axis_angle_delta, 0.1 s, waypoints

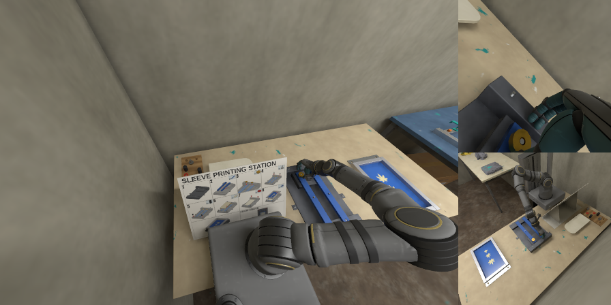R 352 -320 60, 2 -1 -100, 100 -6 2, 41, tips 13 9 105, 18 62 105, 4 62 105. Base. Camera 13 141 736, 62 -14 -77, -22 -98 0

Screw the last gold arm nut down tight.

position: 0.1 0.0 0.0; rotation: -0.10 0.70 0.71 0.2; gripper: 2.4; thumb: 0.0 1.5 -0.1; index: 0.0 0.0 0.0; middle: -0.1 0.1 0.1
base: 0.0 0.0 0.0
